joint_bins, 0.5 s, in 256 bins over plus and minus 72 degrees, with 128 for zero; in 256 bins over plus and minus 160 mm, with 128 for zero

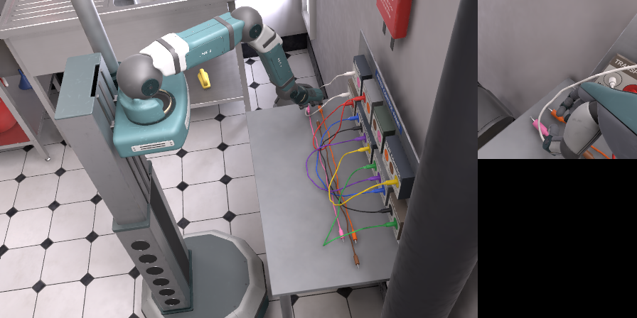R joints -33 87 77 -25 27, 555 351 36, -6 28 -96, 98 20 0, 9, tips 18 30 107, 18 64 108, 6 43 74. Torso joints 900. Camera 326 -975 1359, -4 64 -76, 99 -9 -13

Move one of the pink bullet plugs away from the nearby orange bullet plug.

126 139 118 124 140 23 128 128 128 128 128 128 128 128 128 128
